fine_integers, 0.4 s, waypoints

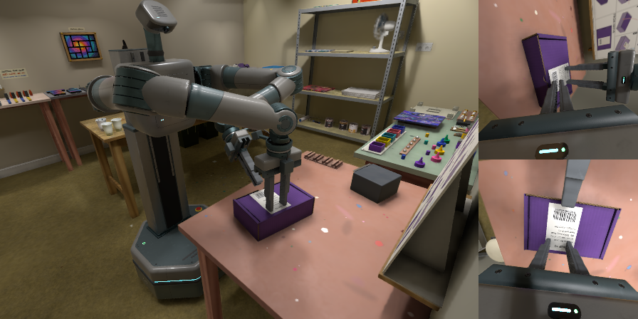R 718 -72 80, 1 0 -100, 28 96 0, 40. L 618 -39 103, 79 -23 -58, 55 -16 82, 6. Base. Camera 1041 -570 524, -61 65 -45, 74 67 -3
71774,-7244,7972,4470,31035,-16,3978,61799,-3885,10298,18267,13681,7139,646,0,0,0

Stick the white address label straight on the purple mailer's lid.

71696,-7227,8638,4475,31080,-24,3989,62938,1493,12437,19144,14334,6435,823,-13,2,3
